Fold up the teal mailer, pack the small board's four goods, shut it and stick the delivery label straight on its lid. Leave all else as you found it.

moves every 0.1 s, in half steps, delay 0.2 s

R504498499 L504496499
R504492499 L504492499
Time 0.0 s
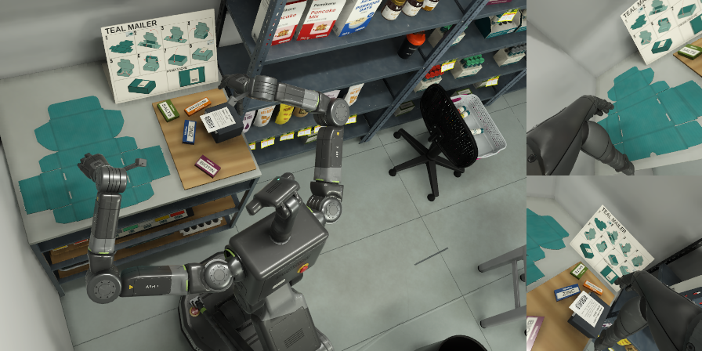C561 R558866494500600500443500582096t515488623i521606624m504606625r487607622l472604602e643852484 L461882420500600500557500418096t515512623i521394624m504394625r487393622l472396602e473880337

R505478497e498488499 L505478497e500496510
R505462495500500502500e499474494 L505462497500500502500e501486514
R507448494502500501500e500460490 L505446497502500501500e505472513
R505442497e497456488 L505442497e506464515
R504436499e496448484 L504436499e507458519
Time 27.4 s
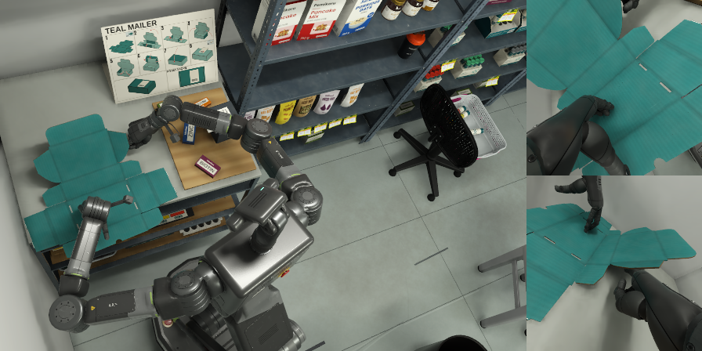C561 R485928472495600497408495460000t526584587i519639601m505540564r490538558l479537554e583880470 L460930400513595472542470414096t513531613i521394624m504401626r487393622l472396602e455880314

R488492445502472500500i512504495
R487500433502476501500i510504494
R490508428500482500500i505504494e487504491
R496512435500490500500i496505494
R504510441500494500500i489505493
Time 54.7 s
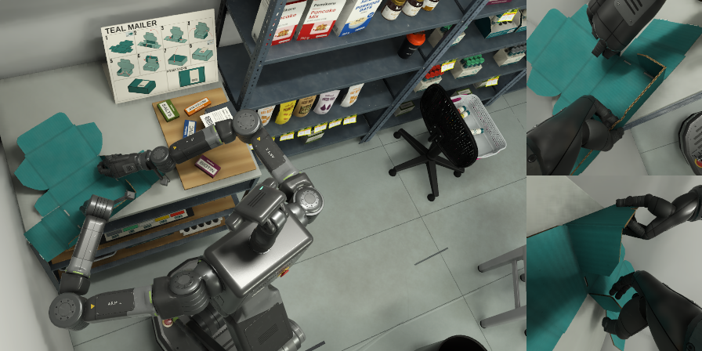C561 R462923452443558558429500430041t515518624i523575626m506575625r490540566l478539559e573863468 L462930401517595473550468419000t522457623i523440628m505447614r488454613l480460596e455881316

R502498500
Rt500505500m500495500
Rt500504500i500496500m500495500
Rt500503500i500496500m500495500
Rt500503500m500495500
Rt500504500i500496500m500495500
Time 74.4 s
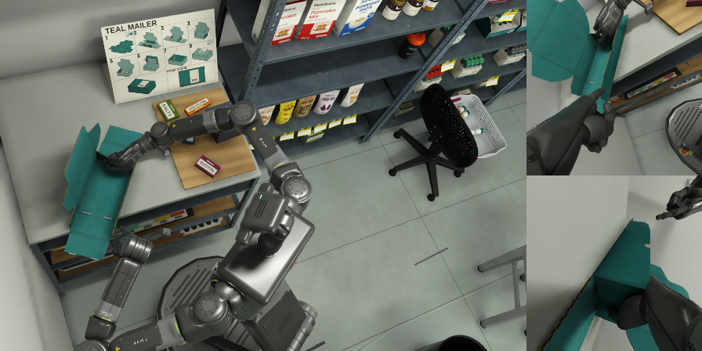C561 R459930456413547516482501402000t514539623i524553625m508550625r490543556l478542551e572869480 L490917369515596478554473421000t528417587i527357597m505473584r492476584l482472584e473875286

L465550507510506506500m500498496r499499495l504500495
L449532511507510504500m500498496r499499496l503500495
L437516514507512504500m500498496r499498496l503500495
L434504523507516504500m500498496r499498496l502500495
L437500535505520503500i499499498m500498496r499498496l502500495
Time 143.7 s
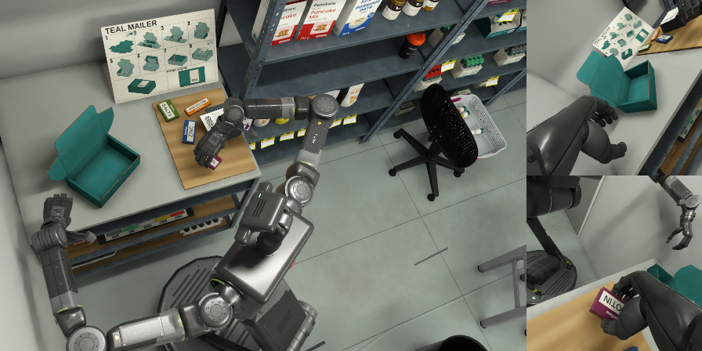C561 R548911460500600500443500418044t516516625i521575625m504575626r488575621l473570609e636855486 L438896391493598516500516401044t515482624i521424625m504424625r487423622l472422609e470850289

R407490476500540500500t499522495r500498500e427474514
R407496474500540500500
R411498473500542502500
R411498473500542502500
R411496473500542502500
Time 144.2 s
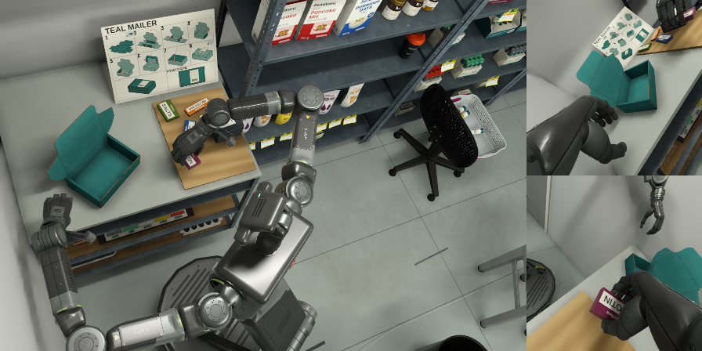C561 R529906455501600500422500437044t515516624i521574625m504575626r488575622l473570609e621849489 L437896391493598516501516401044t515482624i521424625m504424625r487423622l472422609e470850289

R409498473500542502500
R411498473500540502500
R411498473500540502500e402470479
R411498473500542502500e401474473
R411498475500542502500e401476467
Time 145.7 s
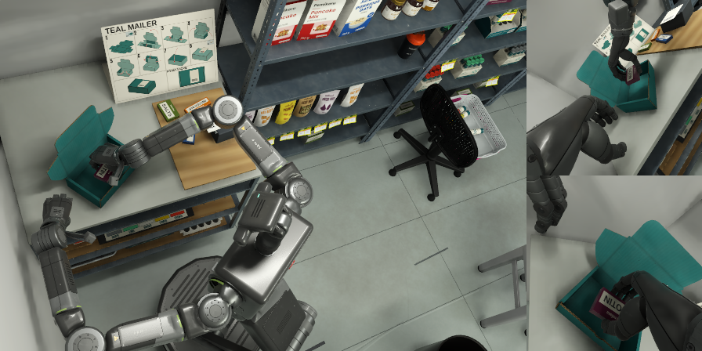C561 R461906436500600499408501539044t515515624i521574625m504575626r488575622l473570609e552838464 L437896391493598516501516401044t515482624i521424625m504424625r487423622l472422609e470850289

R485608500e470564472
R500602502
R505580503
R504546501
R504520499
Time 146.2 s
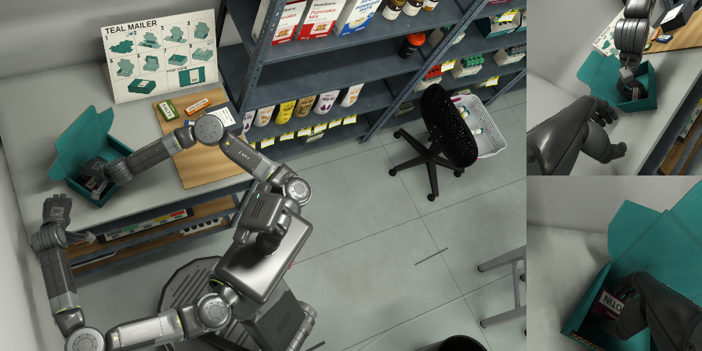C561 R451929434501600499415501552044t515515624i521574625m504575626r488575622l473570609e541851453 L437896391493598516500516401044t515482624i521424625m504424625r487423622l472422609e470850289

hold
R502498501
hold
hold
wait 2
R505496503
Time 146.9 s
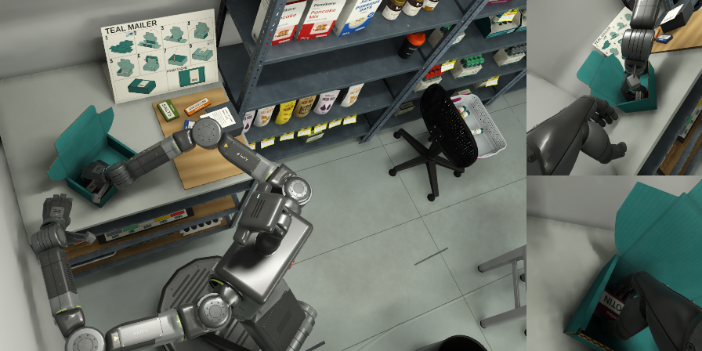C561 R452934434500600500415500552044t515515624i521574625m504575626r488575622l473570609e540855452 L437896391493598516501516401044t515482624i521424625m504424625r487423622l472422609e470850289

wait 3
Rt501517497i500490498m500495498
Rt500506500i500497500m500498500r500499500
Rt500499500i500501500m500501500r500501500l500501500
Rt500499500i500501500r500502500l500502500
Rt500499500i500502500m500502500r500503500l500503500
Rt500498500i500502500m500503500r500503500l500503500
Rt500495500i500507500m500506500r500506500l500507500
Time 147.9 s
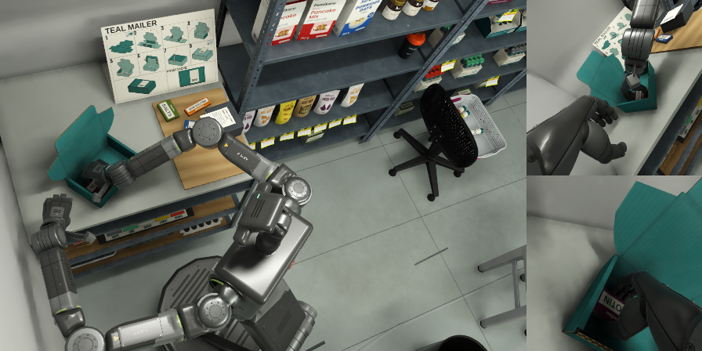C561 R452933434500600500415500552048t515513624i521576626m504576626r488576622l473571609e540855453 L437896391493598516500516401044t515482624i521424625m504424625r487423622l472422609e470850289

Rt500496500m500506500r500506500l500512500
Rt500499500l500511500
Ri500501500
hold
Rt500501500
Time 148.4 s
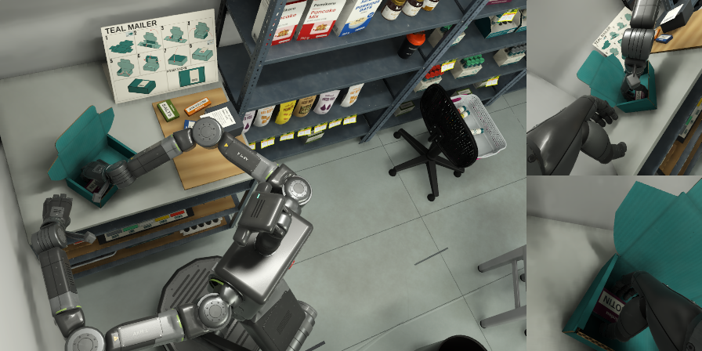C561 R452933434500600500415500552058t515509625i521582626m504582626r488583622l473581610e540855453 L437896391493598516500516401044t515482624i521424625m504424625r487423622l472422609e470850289

R502496501
R502486501
R502476501
R504480499
R504490499
hold
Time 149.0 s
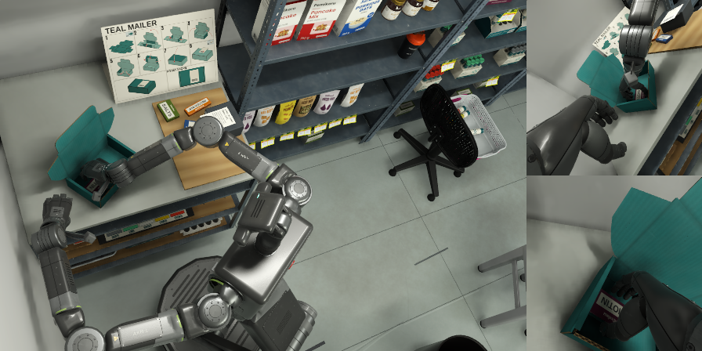C561 R452931434500600500415500552057t515510624i521583626m504583626r488584622l473586609e541854453 L437896391493598516501516401044t515482624i521424625m504424625r487423622l472422609e470850289

hold
hold
R502452500t500495500i500506500m500506500r500506500l500503500
R504406501t500491500i500510500m500509500r500509500l500506499e510444506
R511378512502496501500e523426517
R523390525502490500500l500505499e532438527
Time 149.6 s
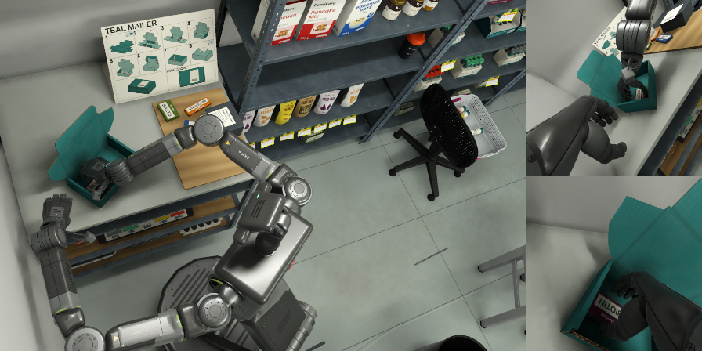C561 R452925434500600500415500552062t515508625i521586626m504586626r488587622l473588609e541852454 L437897391493598516501516401044t515482624i521424625m504424625r487423622l472422609e470850289

R540424554506478499500e552458553
R559462578507468496500l500502499e569474569
R569486594510462498500
R573498595510460498500
R573498593512460497500l499503499
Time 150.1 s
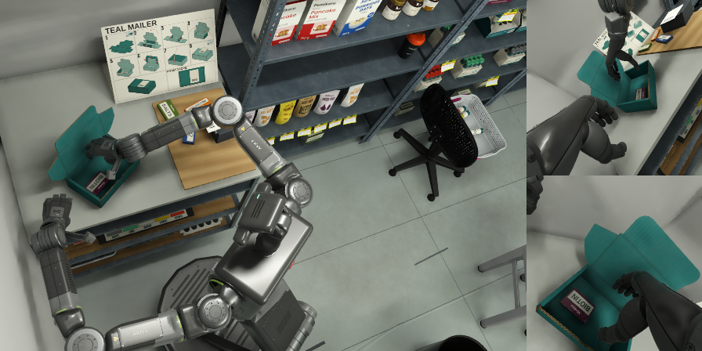C561 R460906446501600505407499537076t515501624i521592626m504592626r488592622l473592608e552838464 L437896391493598516500516401044t515482624i521424625m504424625r487423622l472422609e470850289

R570498592512460497500e586506557
R571498595512460497500e589506550
R573498595510460498500e587512544
R573500595510460500500e588522540
R573500595511460501500e587528534
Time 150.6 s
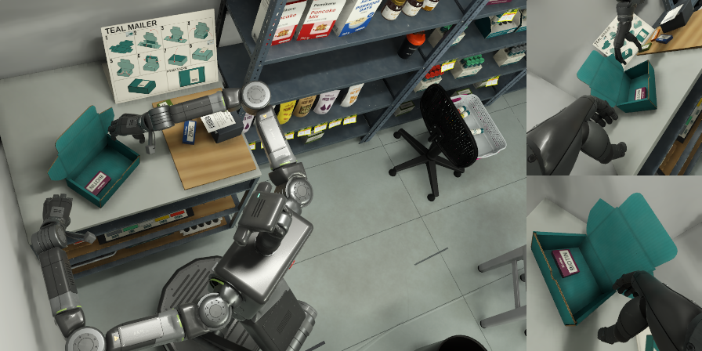C561 R476906468500599513400499506076t515501624i521592626m504592626r488592622l472594608e575839480 L437896391493598516500516401044t515482624i521424625m504424625r487423622l472422609e470850288

R573500595511460503500e585532528
R574498597511460503500
R573496595511460503500
R573500595511460503500
R573500595513460503500
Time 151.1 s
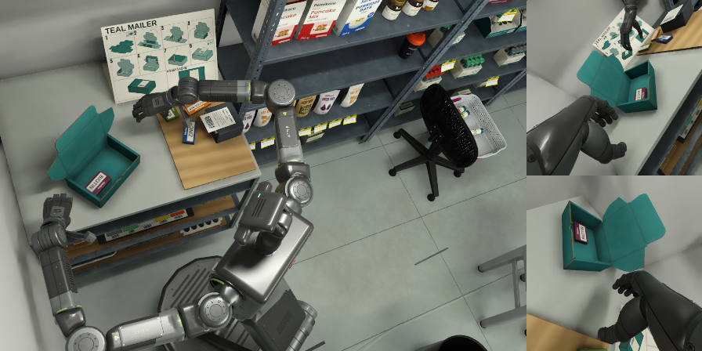C561 R494906491492598521404498472076t515501624i521592626m504592626r488592622l472594607e597846488 L437896391493598516500516401044t515482624i521424625m504424625r487423622l472422609e470850289

R568500590511462503500
R545498555507474502500e515512502
R518498522504488501500
hold
R500496498
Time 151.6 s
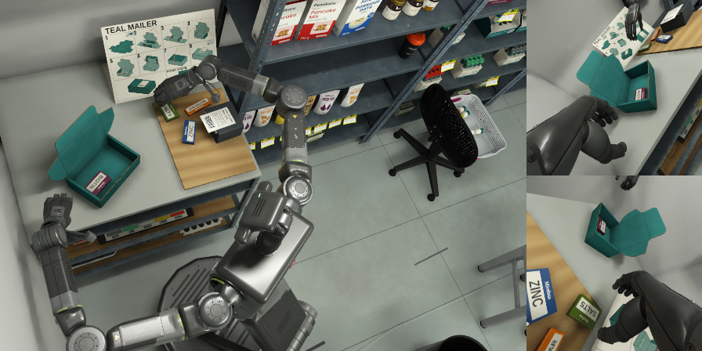C561 R510906513482595524417499444076t515501624i521592626m504592626r488592622l472594607e608854490 L438896391493598516500516401044t515482624i521424625m504424625r487423622l472422609e470850289

hold
R502522501
R504568507
R504596509500498498500
R503588505
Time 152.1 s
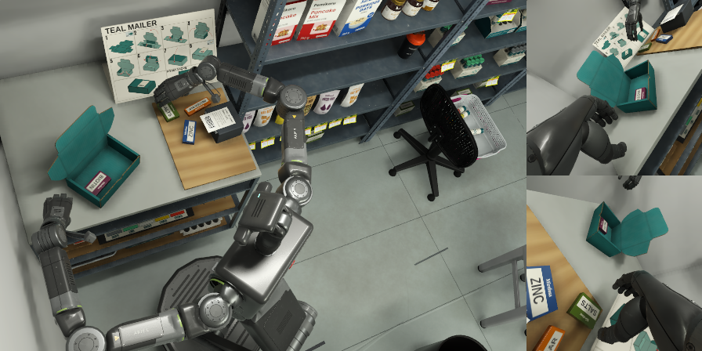C561 R510907514482595525417499444076t515501624i521592626m504592626r488592622l472594607e608854490 L437896391493598516500516401044t515482624i521424625m504424625r487423622l472422609e470850289

R502572501e487524499
R504560499
R501544498
R501522496
hold
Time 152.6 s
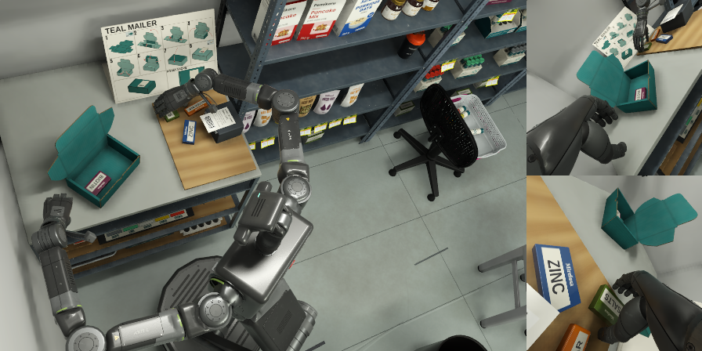C561 R510929515483595525418500443076t515501624i521592626m504592626r488592622l472594607e605862490 L437896391493598516500516401044t515482624i521424625m504424625r487423622l472422609e470850289

R502498500
hold
Rt500502500i500498500m500497500r500498500l500497501
Rt500508500i500492500m500492500r500492500l500492502
Rt500512500i500489500m500488500r500489500l500489502
Rt500511500i500488500m500488500r500489500l500488501
Rt500510500i500488500m500488500r500488500l500489500
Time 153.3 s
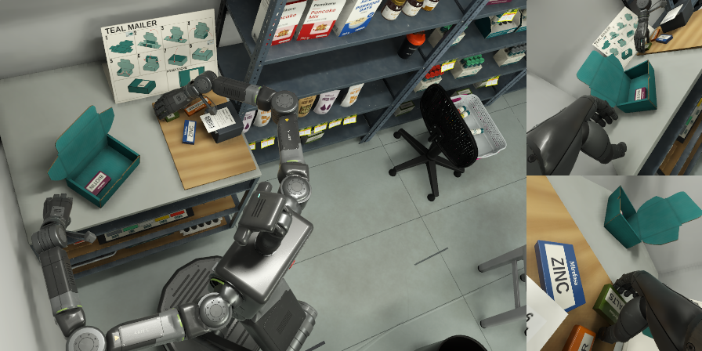C561 R510931515482595525418500443072t515503624i521591625m504589626r488590622l473591609e605864490 L437896391493598516500516401044t515482624i521424625m504424625r487423622l472422609e470850289

Rt500510500i500488500m500494500r500495500l500497500
Rt500503500i500500499m500499499r500497500l500499500
Rt500511498i500499499m500497498
Rt501520497i500495499m500495498
Rt501520496i500492499m500493498r500497499
Rt501521496i500488499m501489498r500496499l500498500
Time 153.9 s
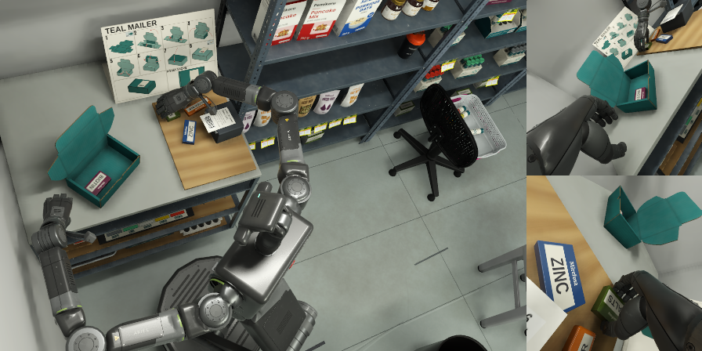C561 R510931515482595525418500443052t515513625i521580625m504579626r488577622l473578610e605863490 L437896391493598516500516401044t515482624i521424625m504424625r487423622l472422609e470850289

Rl500496500
hold
Rt500521496m500489498
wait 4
R502492500
R502454500
R501410498
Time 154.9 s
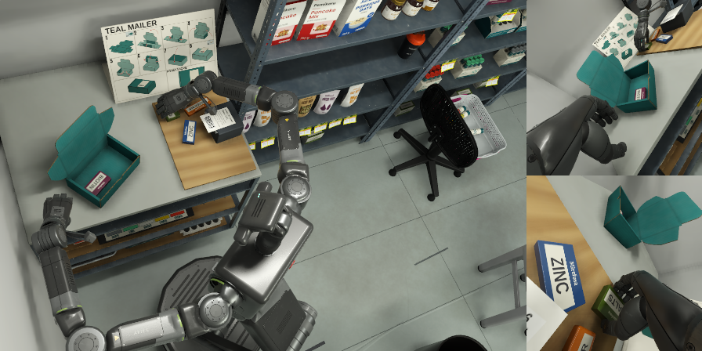C561 R510931515482595525418500443049t516515624i521580625m504579626r487576621l473574610e605863490 L437896391493598516500516401044t515482624i521424625m504424625r487423622l472422609e470850289

R499382496t499521496
R498386490500502500500e506454500
R480418470500514500500e501454498
R460456446500528500500
R445484427500538500500
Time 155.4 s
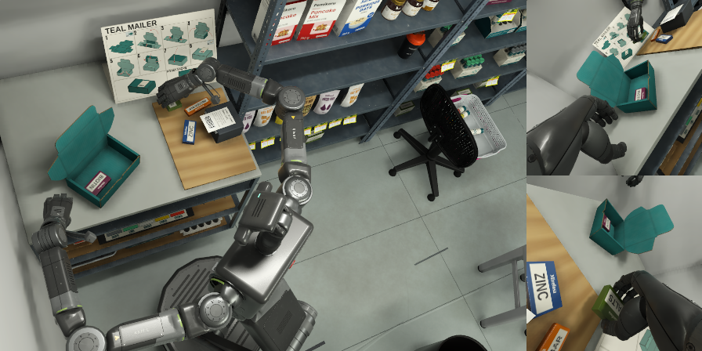C561 R510912515482595525418500443049t515515624i521580625m504579626r487574621l473574610e608856490 L437896391493598516500516401044t515482624i521424625m504424625r487423622l472422609e470850289

R444496423500540500500
R443494421500540502500e454462491
R446494423499540502500e443456487
R446496423498540500500
R444496423500540500500
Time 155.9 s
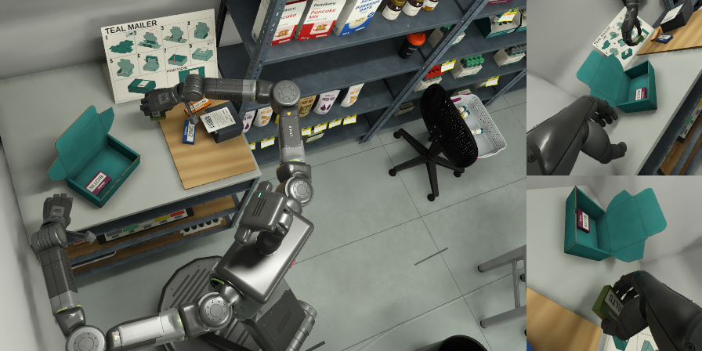C561 R497907497492595530404500473049t515515624i521580625m504579626r487574621l473574610e601847489 L437897391493598516501516401044t515482624i521424625m504424625r487423622l472422609e470850289

R444498425500540500500
R446496425500540502500
R446496425499540502500
R446498425500540500500e406486454
R445498427500540500500e401490444
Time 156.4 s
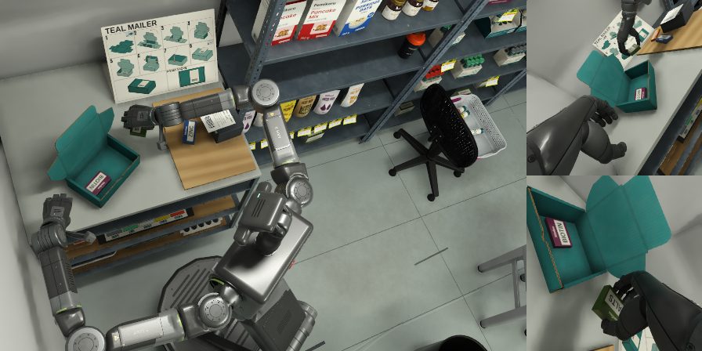C561 R484906481501595531400500503049t515515624i521580625m504579626r487574621l473574610e582840484 L437896391493598516501516401044t515482624i521424625m504424625r487423622l472422609e470850289

R444498425500540500500e401494436
R445502427500540500500e404504429
R447508429500538500500e409508424
R459540442500532500500e421530433
R471572460500522502500e442544449
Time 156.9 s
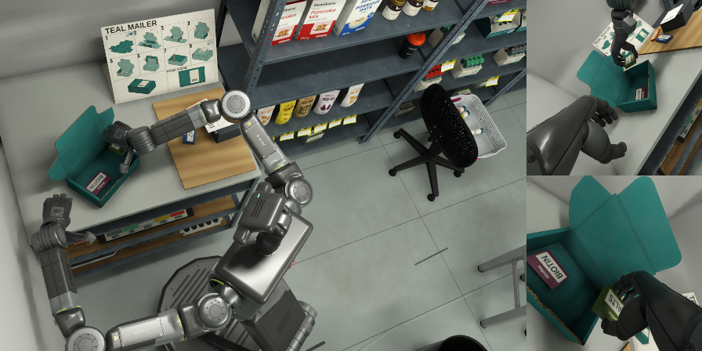C561 R469907461513595528408500540049t515515624i521580625m504579626r487574621l473574610e558838470 L437897391493598516501516401044t515482624i521424625m504424625r487423622l472422609e470850289

R489604480500512500500
R496604493
R502586500
R504560501
R504530499
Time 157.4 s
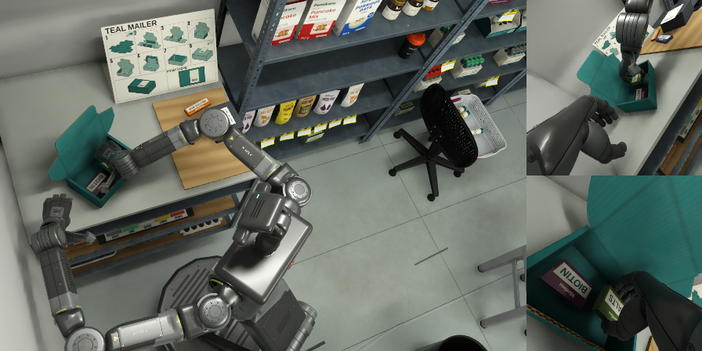C561 R463927453517595526415501553049t515515624i521580625m504579626r487574621l473574610e545850458 L437896391493598516501516401044t515482624i521424625m504424625r487423622l472422609e470850289

R502510500
hold
hold
hold
Rt499511499i500494500m500494499r500500501
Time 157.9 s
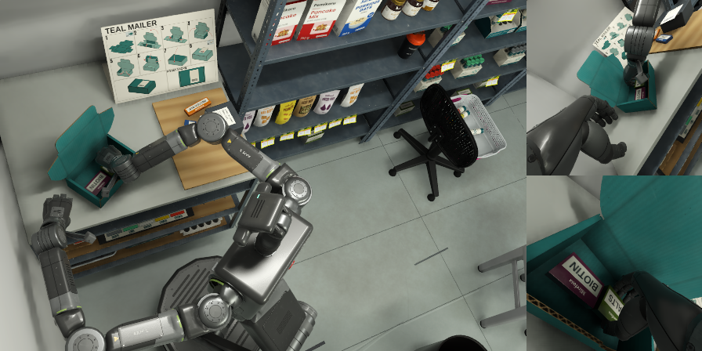C561 R463933453516595526415500552049t515515624i521580625m504579626r487574621l473574610e544855458 L437896390493598516500516401044t515482624i521424625m504424625r487423622l472422609e470850288

Rt500501500i500501500m500500501r500500501
Rt500499500m500501500r500501500l500501500
Rt500499500i500502500m500502500r500502500l500502500
Rt500499500i500502500m500502499r500504500l500503500
Rt500498500i500503500m500503500r500504500l500504500
Rt500494500i500505500m500505499r500510501l500509500
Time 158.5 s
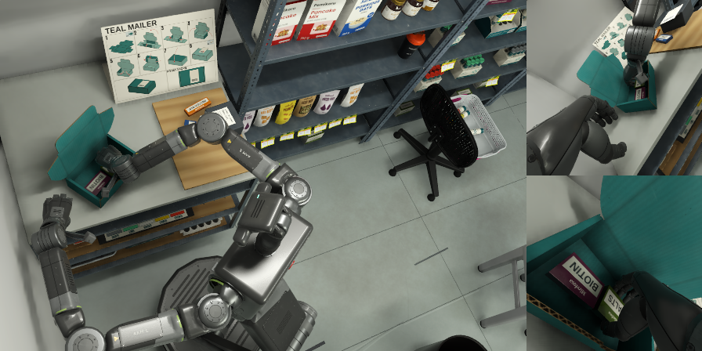C561 R463933453516595526415500552053t515513624i521581625m504580627r487574621l473575610e544855458 L437896390493598516501516401044t515482624i521424625m504424625r487423622l472422609e470850289

Rt500495500i500504500r500510500
Rt500497500m500502499r500507500
Ri500502500l500504500
hold
hold
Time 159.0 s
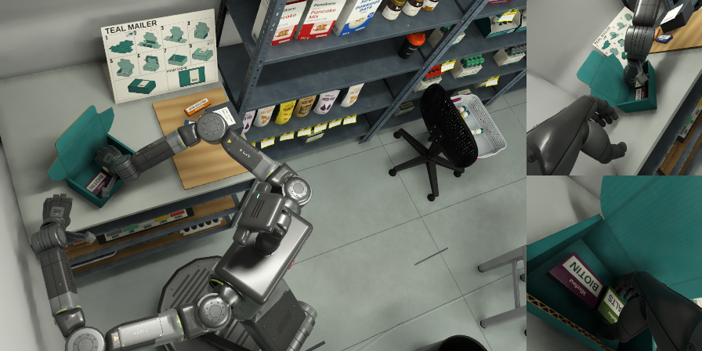C561 R463933453516595526415500552063t515508624i521586625m504586625r487586621l473585610e544855458 L437896391493598516500516401044t515482624i521424625m504424625r487423622l472422609e470850289

R504492501l500501499
R504480501i499500500l500500499e500484498
R502476500i500499500
R502484500i500498500l500500499
Rl500500499
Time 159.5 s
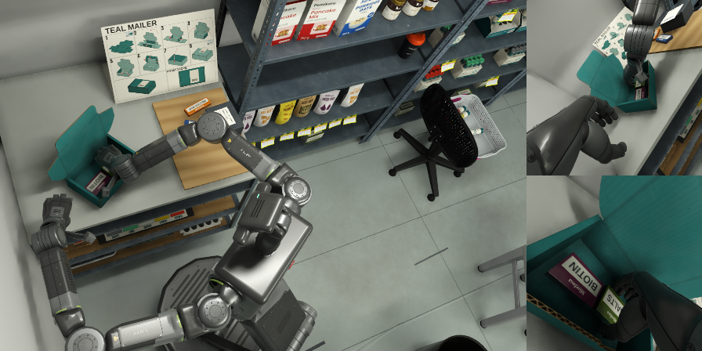C561 R463932453517595526415501552064t515508624i521587625m504586625r487586621l473586610e544854458 L437896391493598516500516401044t515482624i521424625m504424625r487423622l472422609e470850289

Rl499500500
Rl498505498
R502490501t500498500i500502500m500502500r501502501l499505499
R502450501
R504408501l499505499
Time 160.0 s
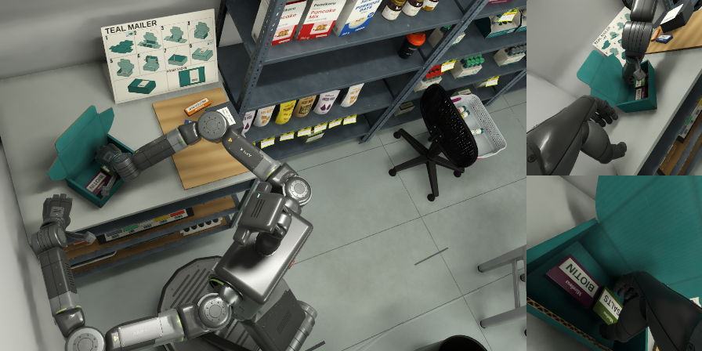C561 R463930453517595526415501552063t515508624i521586625m504586625r487586621l473583611e544853458 L437896391493598516501516401044t515482624i521424625m504424625r487423622l472422609e470850289

R514384507500496502500l499504499e526432520
R533392516500494500500e540432529
R562424534500488500500e565444552
R589460550500482500500
R606490560500476500500
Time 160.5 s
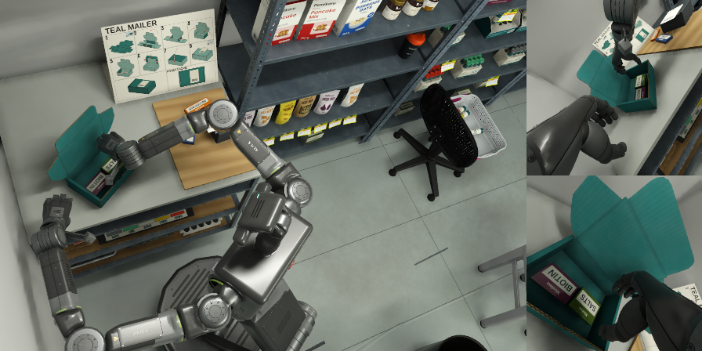C561 R467909455515595527413500550066t515506624i521587625m504587625r488588622l472589609e549841462 L437896390493598516500516401044t515482624i521424625m504424625r487423622l472422609e470850288

R610496561500476498500
R610500559500476498500e621494564
R610500559500476498500
R607498558498478500500
R608500560500478500500
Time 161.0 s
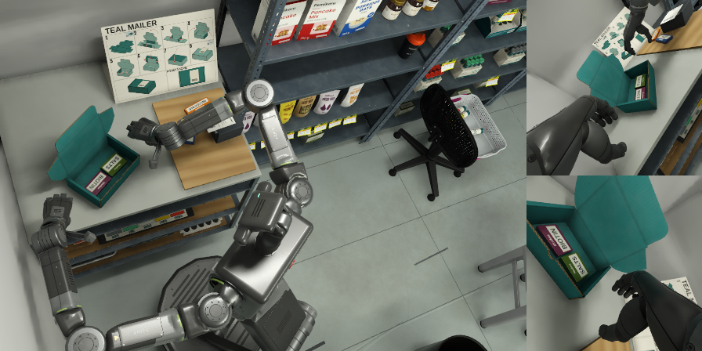C561 R493906470509595530405500531066t515506624i521587625m504587625r488588622l472590609e576836480 L437896391493598516500516401044t515482624i521424625m504424625r487423622l472422609e470850289

R608500561500476500500e644520524
R608500561500476498500
R607498558500476498500
R600498553500478498500e634554491
R567498535500486500500
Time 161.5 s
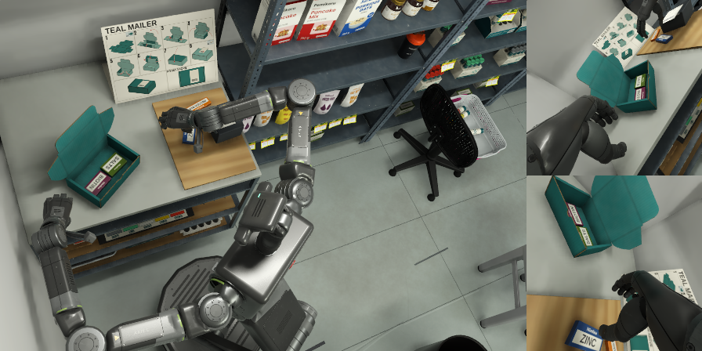C561 R519906485503595531401500511066t515506624i521587625m504587625r488588622l472590609e612840488 L437896391493598516500516401044t515482624i521424625m504424625r487423622l472422609e470850289

R529498515
R502498501
hold
hold
hold
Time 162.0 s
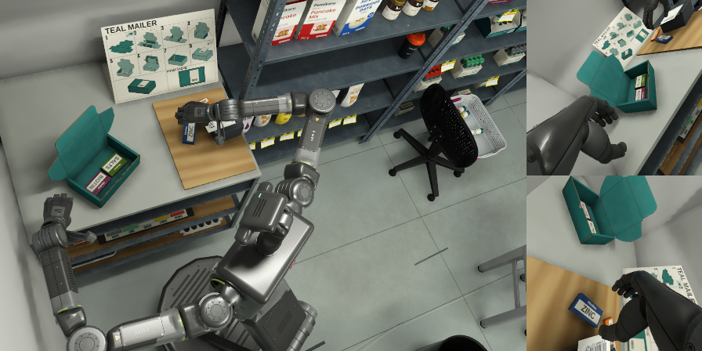C561 R530906491500595531400499503066t515506624i521587625m504587625r488588622l472590609e631848487 L437896391493598516501516401044t515482624i521424625m504424625r487423622l472422609e470850289

hold
R501498498
hold
hold
R502544500
R502588500
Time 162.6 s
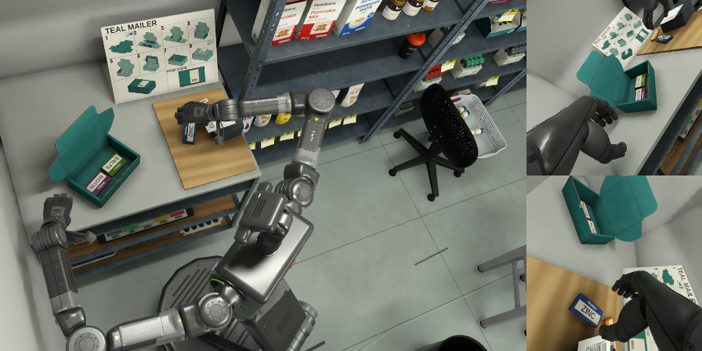C561 R530906491501595531400500503066t515506624i521587625m504587625r488588622l472590609e630848487 L437896391493598516500516401044t515482624i521424625m504424625r487423622l472422609e470850289

R504602499
R502580500
R502566500
R501554498
R501534498
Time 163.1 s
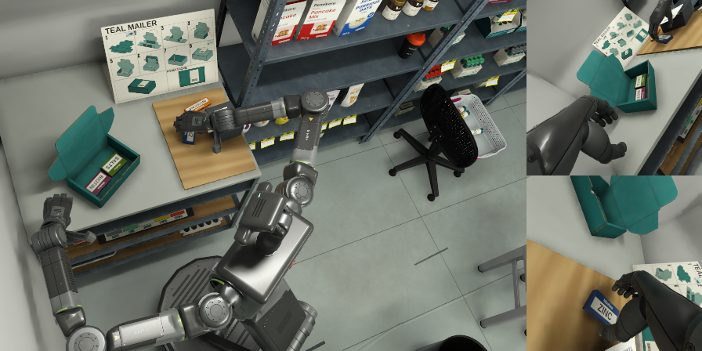C561 R530922491501595531400500503066t515506624i521587625m504587625r488588622l472590609e627852488 L437896391493598516500516401044t515482624i521424625m504424625r487423622l472422609e470850289

hold
hold
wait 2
Rt500506500i500494500m500494500r500495500l500496500
Rt500511500i500488500m500489500r500489500l500490500
Rt500512500i500488500m500488500r500489500l500489500
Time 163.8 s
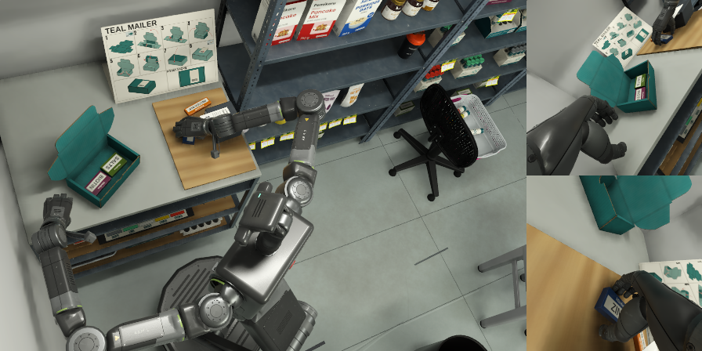C561 R530931491500595531400500503066t515506624i521587625m504587625r488588622l472590609e625854488 L437896391493598516500516401044t515482624i521424625m504424625r487423622l472422609e470850289

Rt500511500i500488500m500488500r500488500l500490500
Rt500510500i500488500m500489500r500489500l500490500
Rt500499500i500496500m501500500r500495500l500495500
Rt500506499m501499499r500498499
Rt501516496i500496498m501498498r500501499
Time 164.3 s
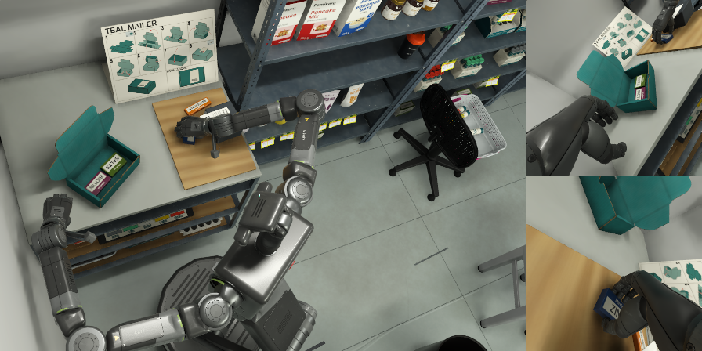C561 R530931491500595531400499503043t515518625i521576626m504575626r488574622l473576609e625854488 L437896391493598516501516401044t515482624i521424625m504424625r487423622l472422609e470850289

Rt501522495i500493498m500495498r500499499
Ri500492498r500498500
Rt500520496i500487498m500490498l500497500
hold
Rr500497499
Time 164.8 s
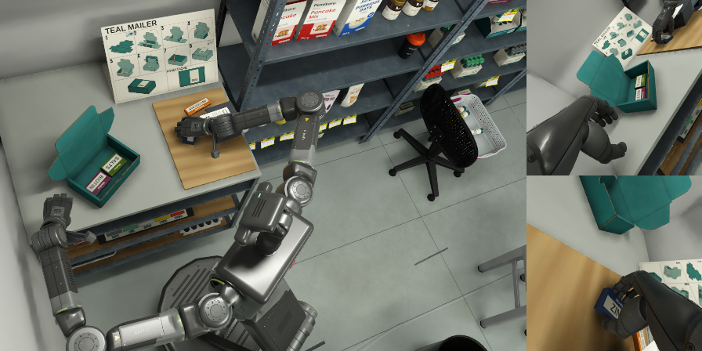C561 R530931491500595531400500503039t516520624i521575625m504575625r488572622l473571609e625854488 L437896391493598516500516401044t515482624i521424625m504424625r487423622l472422609e470850289

Ri500488498r500497499
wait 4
R502476500
R502434500
R500398500t500518496i500491498m500492498r500500501
R501386496t500515497i500492499m500493498
R484402485500504500500t500514497
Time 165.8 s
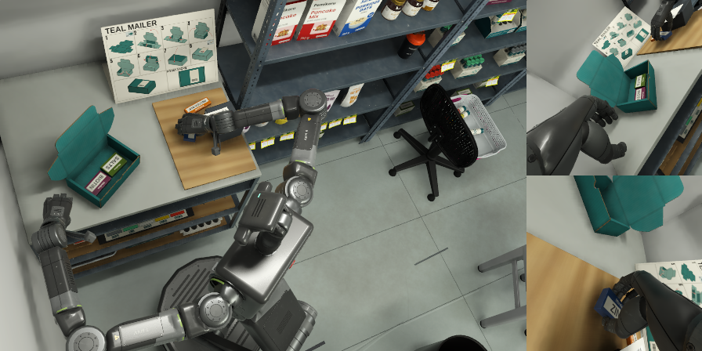C561 R530923491501595531400500503039t515520624i521574625m504574626r488570621l473570609e627853488 L437896391493598516500516401044t515482624i521424625m504424625r487423622l472422609e470850289

R452432467500510500500t500517497i500491499m500492498r500499500
R424466451500516498500t500519496i499490498r500498500
R409486442500518498500t500515497i499492499m500493498r500499500
R404496439500520500500e366470499
R406498437500520502500e365476489
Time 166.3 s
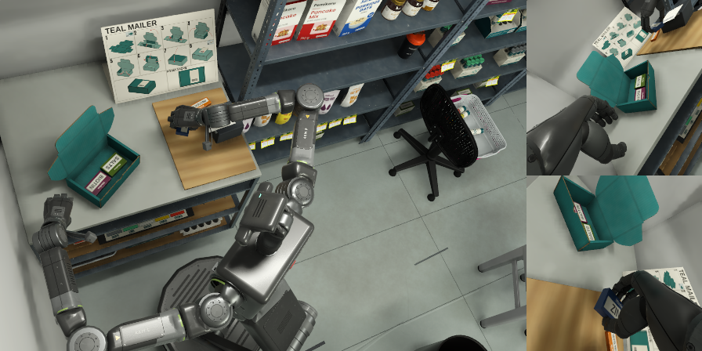C561 R522907486503595530400500509040t515520624i521574625m504574626r488570622l473570609e620847489 L438896391493598516500516401044t515482624i521424625m504424625r487423622l472422609e470850289

R406496437502520501500e365480478
R410496438502518500500t500517496i500491498m500492497e370488469
R408496439500518500500t500515497i500492499m500493498e374492459
R406498439500518502500e378496450
R406498439500520502500e384498442
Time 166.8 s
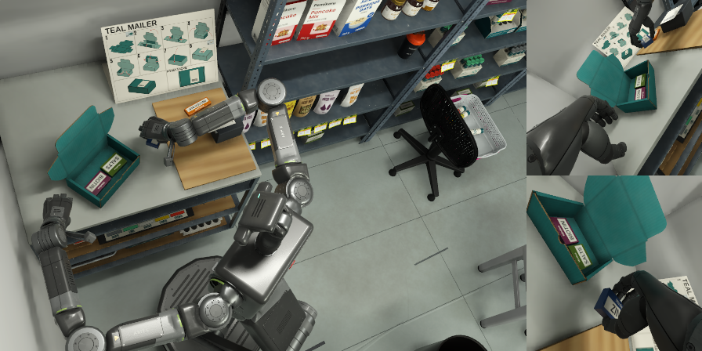C561 R499906471508595530403501526040t515520624i521574626m504574626r487570622l473570609e587841485 L437896391493598516501516401044t515482624i521424625m504424625r487423622l472422609e470850289

R408496439500520502500t500516497i500492498e388502433
R408496439500520502500t500515497e393510426
R409498440500518500500t500517496i500491498m500492497e399516420
R414510445500516500500t500519495i500490498r501499500e411518415
R426532451500516502500t500521495i500489498m500491497r501498500
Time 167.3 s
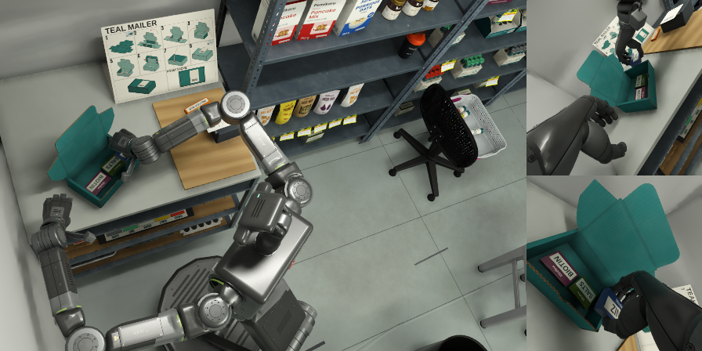C561 R472906454514595527410500544040t515519624i521574625m504574626r487570622l473570609e558841470 L437896391493598516501516401044t515482624i521424625m504424625r487423622l472422609e470850289

R446560466500512502500
R473588482
R495592497
R505576503
R505546503t500518497i500491499m500492498
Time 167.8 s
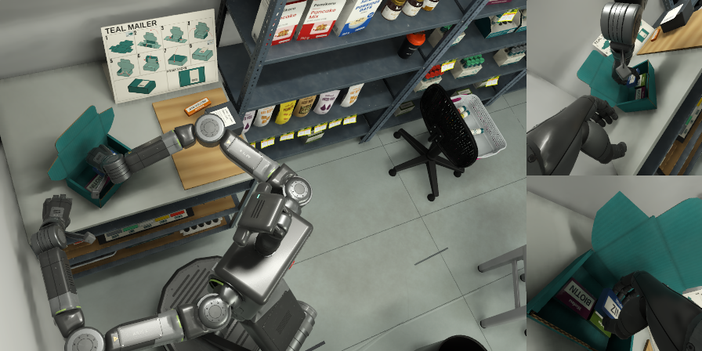C561 R458917445517595526415501552039t515520624i521574625m504574625r488570622l473570609e541850453 L437897390493598516501516401044t515482624i521424625m504424625r487423622l472422609e470850289

R502518501t500514497i500493499m500493498
Rr500499500
hold
Rt500515497
Rt500511498i500494499m500495499
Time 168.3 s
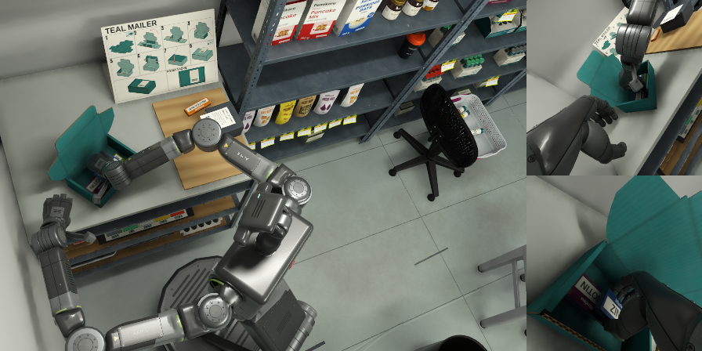C561 R458928445516595526415500552040t515519624i521574625m503574625r488570622l473570609e540857452 L437896390493598516501516401044t515482624i521424625m504424625r487423622l472422609e470850289

Rt500504500i500498500m500498500
Rt500499500i500501500m500501500r500501500l500501500
Rt500499500i500502500m500501500r500502500l500502500
Rt500499500i500502500m500502500r500503500l500503500
Rt500498500i500502500m500502500r500503500l500503500
Rt500495500i500505500m500505500r500507500l500507500
